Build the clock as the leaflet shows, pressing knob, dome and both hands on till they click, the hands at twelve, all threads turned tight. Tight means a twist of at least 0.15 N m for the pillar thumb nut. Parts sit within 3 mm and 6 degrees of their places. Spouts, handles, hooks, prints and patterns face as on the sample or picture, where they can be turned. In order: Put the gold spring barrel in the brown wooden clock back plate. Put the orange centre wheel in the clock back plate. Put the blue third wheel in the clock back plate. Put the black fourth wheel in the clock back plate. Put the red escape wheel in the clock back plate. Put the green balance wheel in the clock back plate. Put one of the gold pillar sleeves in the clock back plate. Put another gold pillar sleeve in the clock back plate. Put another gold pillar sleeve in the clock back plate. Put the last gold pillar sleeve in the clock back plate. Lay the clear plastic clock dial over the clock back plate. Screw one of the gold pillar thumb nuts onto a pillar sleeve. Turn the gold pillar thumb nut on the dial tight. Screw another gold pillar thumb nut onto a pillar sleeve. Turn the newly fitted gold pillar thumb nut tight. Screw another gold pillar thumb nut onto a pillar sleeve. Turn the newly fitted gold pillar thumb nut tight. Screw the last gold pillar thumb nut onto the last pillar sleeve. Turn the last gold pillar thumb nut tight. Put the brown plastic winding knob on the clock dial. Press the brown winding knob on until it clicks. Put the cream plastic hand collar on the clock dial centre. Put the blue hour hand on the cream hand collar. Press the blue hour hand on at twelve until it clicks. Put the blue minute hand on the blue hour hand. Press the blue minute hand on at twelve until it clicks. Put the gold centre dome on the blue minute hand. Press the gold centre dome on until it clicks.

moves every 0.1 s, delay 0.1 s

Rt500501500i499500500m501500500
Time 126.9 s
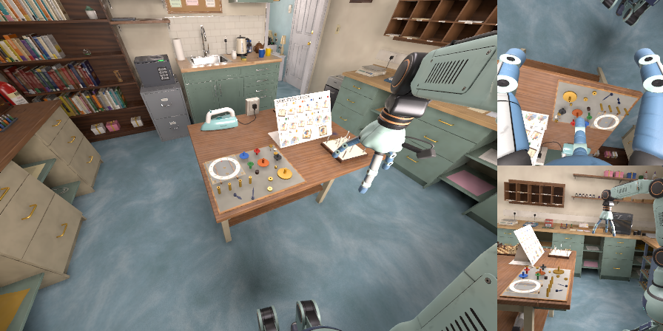C545 R583585337499600500401499487142t500418647i571541647m429541647e553510257 E492544

R494505498t500512500i490494500m510494500
R485512494
R473519490t500510499i491495499m509495499
R462527487t500507499i491495499m509495499
R457531485t500506500i490495500m510495500
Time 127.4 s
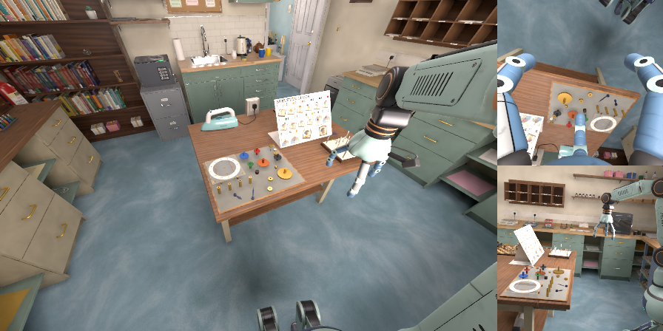C545 R575591334499600500401499487121t500431647i559534647m441534647e551509254 E492544

R455533485t500506500i490494500m510494500
R455533485t500506500i489494500m511494500
R455533484t500507500i490494500m510494500
R455532484500500500500t500508500i490494500m510494500
R456532485t500508500i490494500m510494500
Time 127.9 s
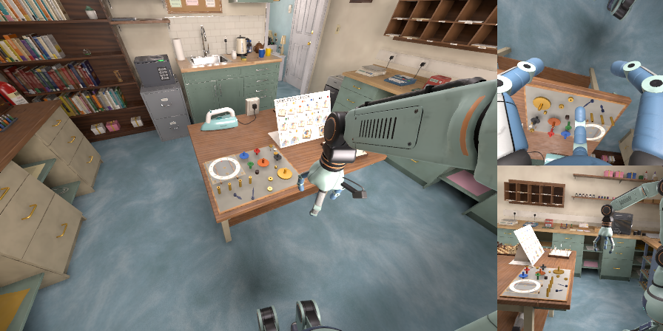C545 R550610326500600500401500487090t500442646i544525647m456525647e550508248 E492544

R462528487t500509500i490494500m510494500
R472520490t500509500i490494500m510494500
R485511494t500511500i490494500m510494500
R495504498t500512500i489494500m511494500
Rt500512500i489494500m511494500
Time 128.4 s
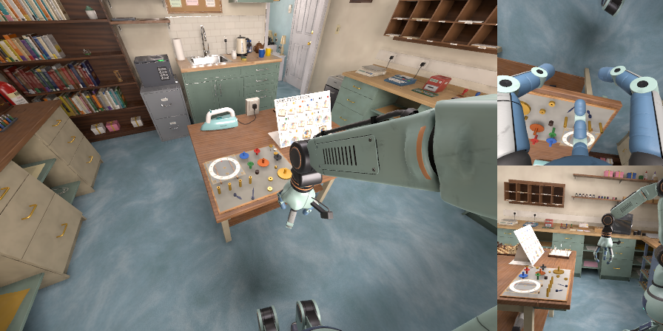C545 R535621320501600500401501487057t500457647i529517647m471517647e550508251 E492544

Rt500512500i495497500m505497500
Rt500512500i495497500m505497500
Rt500512500
Rt500507497i487493495m513493495 B502499501
Rt500504500i499499500m501499500 B507495503
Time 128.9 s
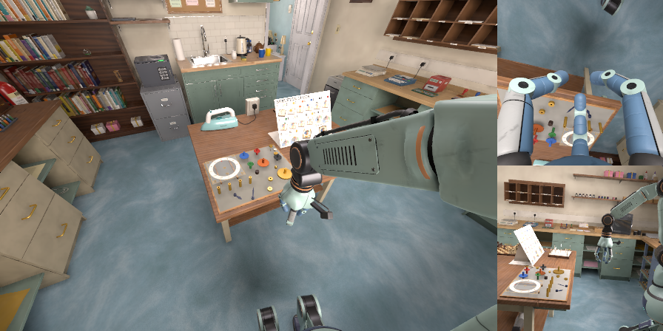C545 R535621320500600500401500487030t500476647i520511647m480511647e550508251 E492544

Rt500508497i489494495m511494495 B514490507
Rt500517493i482489489m518489489 B521485511
Rt500499502i505502502m495502502 B529480514
Rt500493504i511506505m489506505 B535477517
B541473520
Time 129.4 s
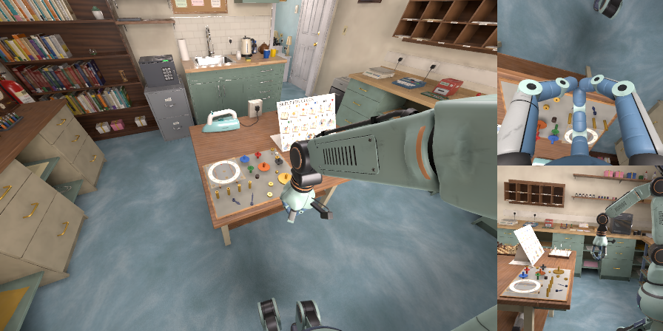C544 R535621321500600500401500487009t500484644i510505643m490505643e549508249 E492544

B544470521
B548467523
B551466525
B553465526
B554465526
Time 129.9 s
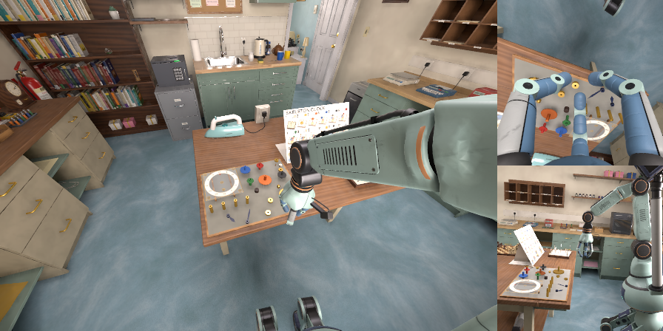C545 R535621320500600500401500487027t500478647i519510646m481510646e548508248 E492544

B553465526
B549467525
B547468523
B543471521
B539474519
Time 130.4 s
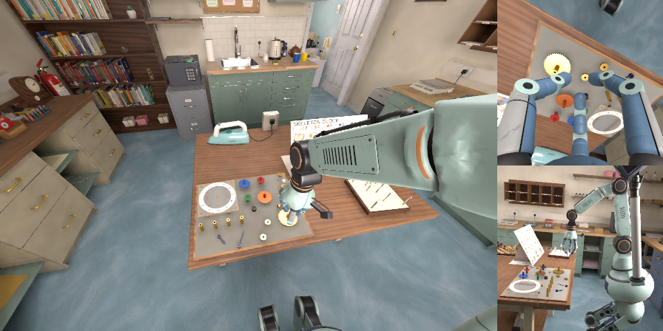C545 R535621320500600500401500487027t500478647i519510646m481510646e548508248 E492544

B533478516
B527482513
B520486510
B512491507
B505496503
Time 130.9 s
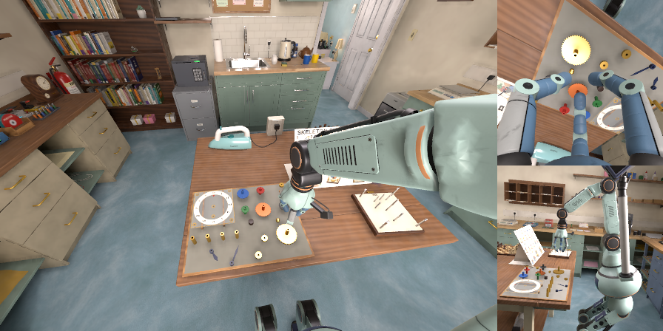C545 R535621320500600500401500487027t500478647i519510646m481510646e549508250 E492544

hold
hold
hold
hold
hold
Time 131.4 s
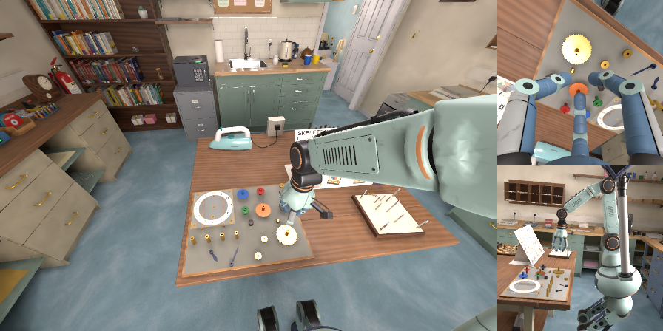C545 R535621320500600500401500487027t500478647i519510646m481510646e550508251 E492544

R500496500e500496500
R500490500e500490500
R500487501e500487500
R500491500e500490500
hold
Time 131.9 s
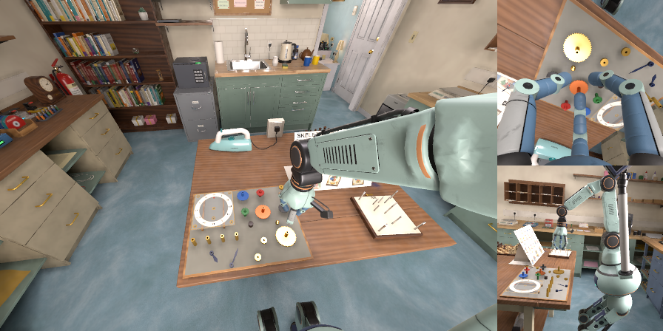C545 R535620321500600500401500487027t500478647i519510646m481510646e550509251 E492544

hold
hold
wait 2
E493504
E473518
E449534
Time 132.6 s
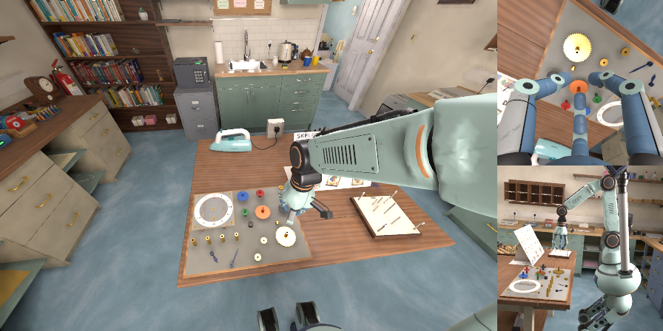C545 R535620321500600500401500487027t500478647i519510646m481510646e550508251 E492544

E437543
E445537
hold
hold
hold
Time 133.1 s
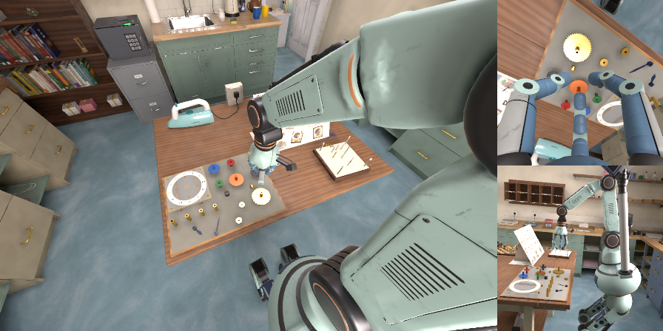C555 R510617329500600500408500462027t500478647i519510646m481510646e542505266 E477554

hold
hold
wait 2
R501514500t500499500i501501500m499501500
R502530501
R503547502500499500500
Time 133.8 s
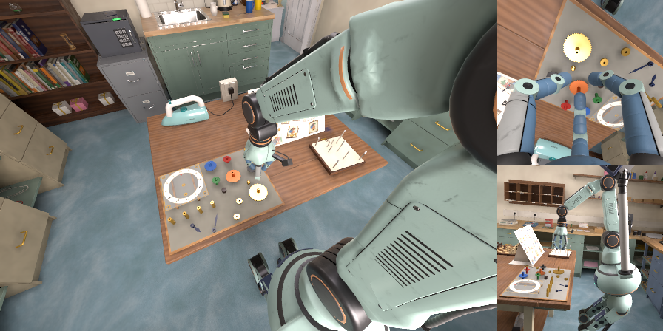C555 R508619330500600500408500460027t500478647i519511646m481511646e541505268 E476555

R503558502
R503554501500499500500
R503542501
R502524500
hold
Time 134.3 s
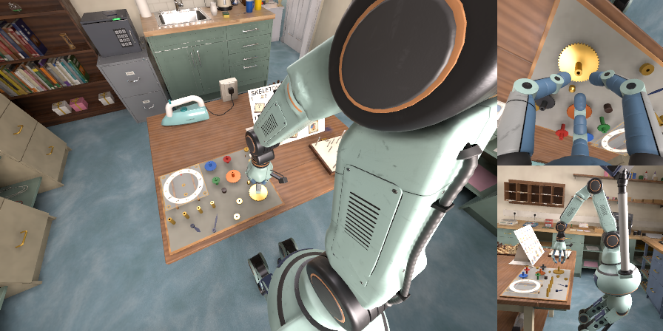C556 R510646331501600499409500459029t500477647i520511646m480511646e532512287 E476555

R500500499
hold
R500501500t500506500i496498500m504498500
R501506501
R502512501t500506500i496498500m504498500
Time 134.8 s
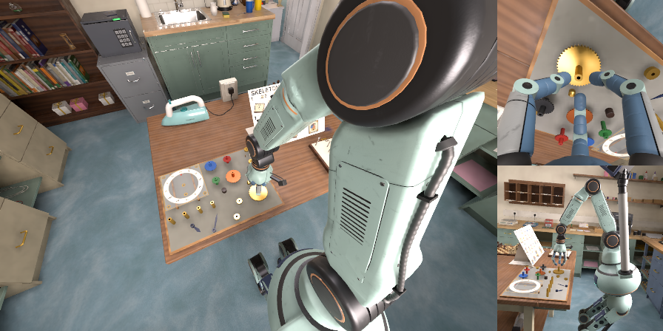C556 R510648331500600500409500459027t500479647i519511646m481511646e531513288 E476555

R501514501500500501500t500506500i496497500m504498500
R500513500t500506500i496497500m504498500
R500508500t500506500i496497500m504497500
R500503500t500500499i496498500m504497500
R500501500i496498500m504497500
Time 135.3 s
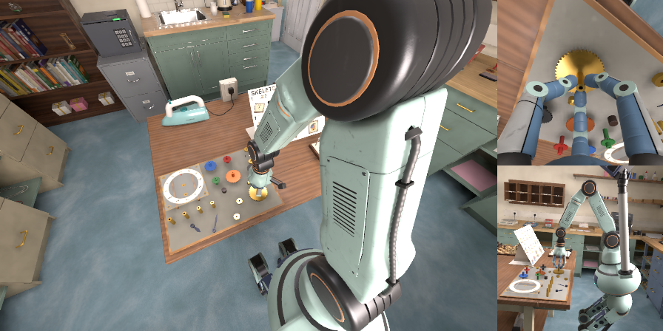C556 R511654331500600500409500459011t500488647i513507647m487508647e529515293 E476555

Rt500503499i498499499m502499499
Rt500507498i494497497m506497497
Rt500510496i491495494m510495494
R500498500t500510495i489494493m511494493
R504490502t500509496
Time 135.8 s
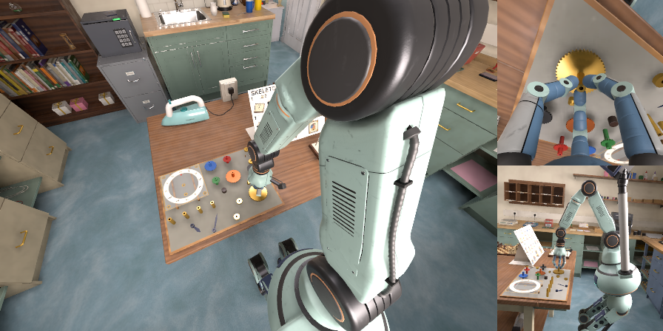C556 R511654331500600500409500459008t500489646i511506647m489506647e529515293 E476555

R511481505
R527477511
R543477517
R553479521500500499500
R555482522
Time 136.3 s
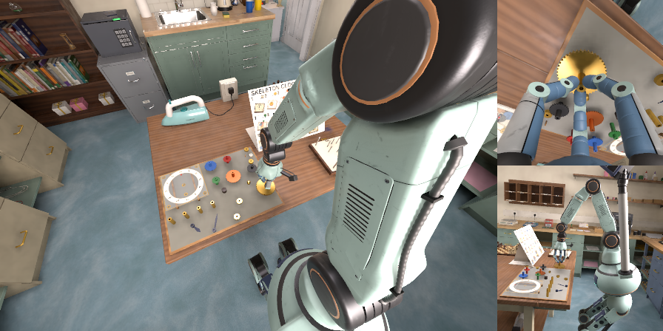C555 R522645336499600500409499459007t500490647i511506646m489506646e536511288 E476555

R555485523
R557486523500499499500
R557487523
R557488523
R558489524t500509495i489495494m510495494
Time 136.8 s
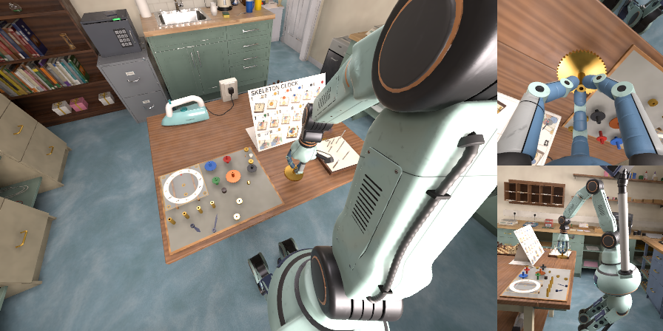C556 R552637347499600500409499458007t500490647i511506646m489506646e544511288 E476555

R558490524
R556490523
R557491523
R557492524500499499500
R557494524
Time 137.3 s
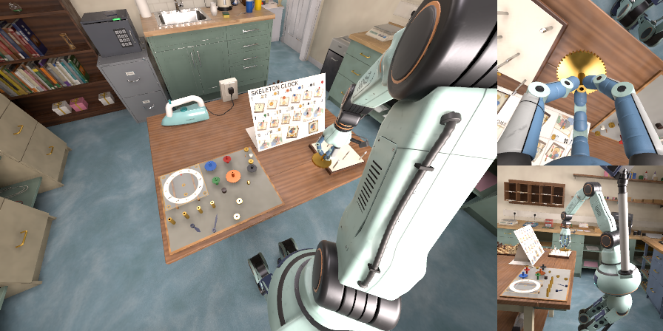C556 R583631360499600500409499458007t500491646i510507646m489507646e555516297 E476555

R558496523
R556498522
R543505517
R529511512
R514509506
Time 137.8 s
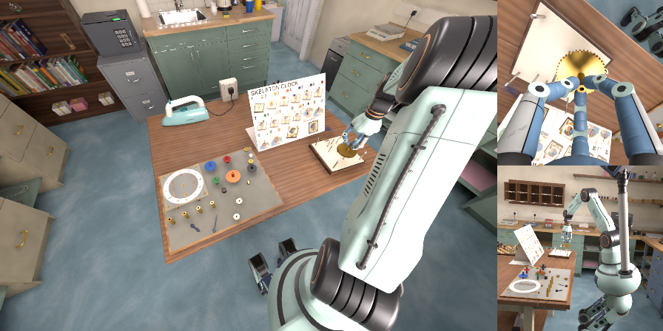C556 R612630371499600500410499457007t500491646i510507646m489507646e570526308 E476555

hold
hold
Ri489495495m511495495
hold
hold
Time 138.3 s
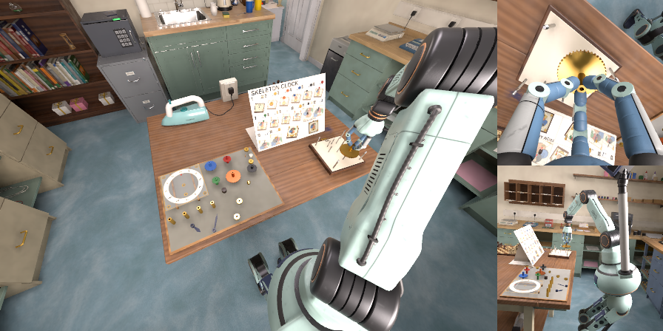C556 R616633373500600500410500457007t500491646i510507646m489507646e572528310 E476555

R503499502
R505500503
R502502503
R499504502
R499504501i488495493
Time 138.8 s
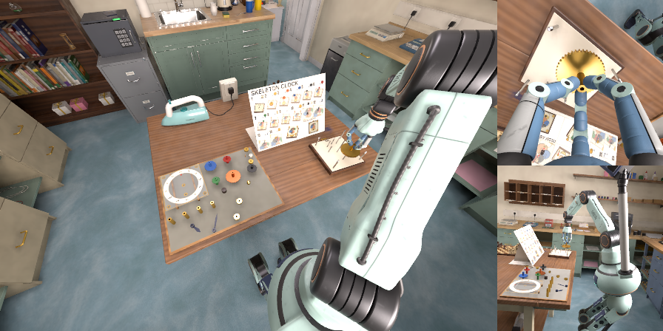C556 R617633374500600500410500457007t500491646i510507647m489508647e573529311 E476555

R500503500
R500502499
hold
hold
hold
